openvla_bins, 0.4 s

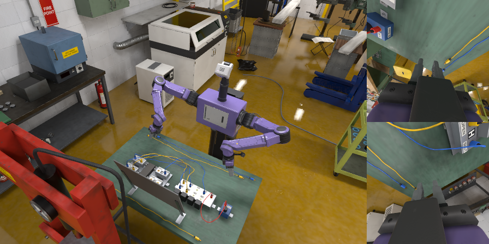R -235 109 1794, -34 66 67, -76 23 -61, 26. L 321 337 1563, 21 87 44, 22 -48 85, 26. Base. Camera 2244, 2 -77 -64

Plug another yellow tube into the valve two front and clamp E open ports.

104 107 183 172 93 135 70 161 131 160 121 176 101 70 128 128 128
